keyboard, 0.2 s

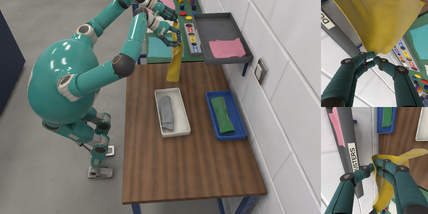R 84 725 1118, 76 64 7, -64 76 -8, 0, tips 0 -6 143, 12 8 145, -12 7 145. L 74 722 1337, 81 59 4, -49 63 61, 0, tips 0 6 144, 12 -7 146, -12 -4 145. Base. Camera 1045, -1 74 68, 100 1 0

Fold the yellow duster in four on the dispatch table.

R> d5 f2 w1 q2 j4 L> d4 f2 w1
